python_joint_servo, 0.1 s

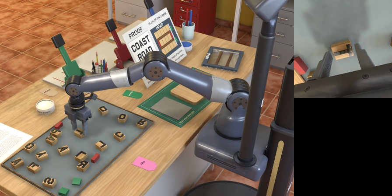R joints -34 72 29 0 79 124, 613 367 42, 0 0 -100, -100 0 0, 50. Torso joints 445. Base. Camera -412 1383 1189, 45 -68 -57, -83 -55 0
arm.servo_j([-0.586, 1.260, 0.503, -0.001, 1.377, 2.156])
arm.gripper.move(0.050)
torso.move(0.445)
base.move(0.000, 0.000, 0.000)

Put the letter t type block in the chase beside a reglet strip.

arm.servo_j([-0.586, 1.270, 0.505, -0.001, 1.365, 2.157])
